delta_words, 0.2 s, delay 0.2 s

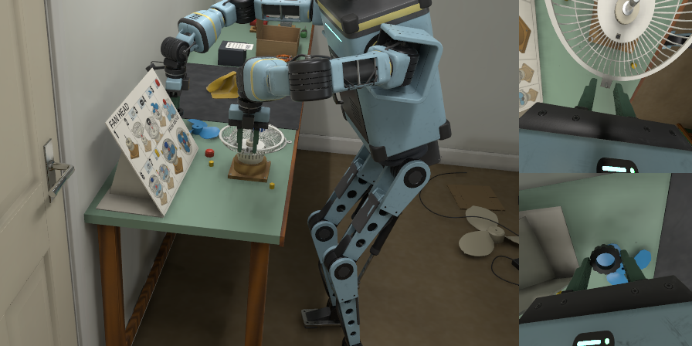R -228 897 2033, -1 100 1, 2 -1 100, 53. L 15 855 1698, -1 100 -2, 100 1 -8, 31. Base. Camera 991, 3 48 88, 100 -6 0

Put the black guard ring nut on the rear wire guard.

R right 81 up 35 near 43 ccw 22 tipright 1 close 10 L left 10 up 44 near 37 ccw 29
